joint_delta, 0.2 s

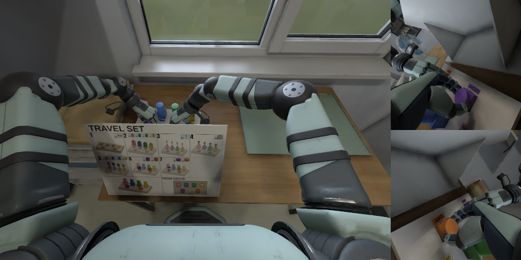R joints 98 7 61 71 30 -31 -108, 506 66 821, 1 -2 -100, -15 99 -2, 28, tips 12 18 104, 19 59 105, 5 58 105, -8 37 47. L joints 110 22 12 68 -24 -61 -104, 523 203 824, -1 0 -100, 36 93 -1, 28, tips 13 -18 104, 20 -59 105, 6 -59 105, -9 -37 47. Torso joints 680. Base. Head 0 57. Camera 125 1 1399, 54 0 -84, 0 -100 0

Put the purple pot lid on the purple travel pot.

R500503503505501508508485t502513497i500493498m500494498r500500500 L498494498494499493497485t500487497i499508498m499506498r500500500 B500500500
